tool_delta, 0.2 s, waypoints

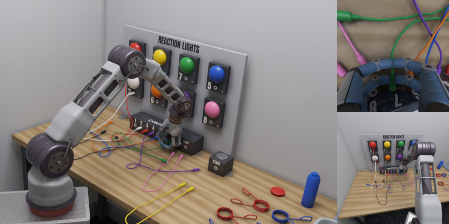R 53 870 1652, -20 96 18, -75 -27 61, 0, tips 18 -6 129, 18 5 129, -18 9 128, -18 -12 129. Base. Camera 893, 3 39 92, 100 -8 0

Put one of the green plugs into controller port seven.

R500503491501498507526t500484502i500517501m500511502r500492502 B500500500
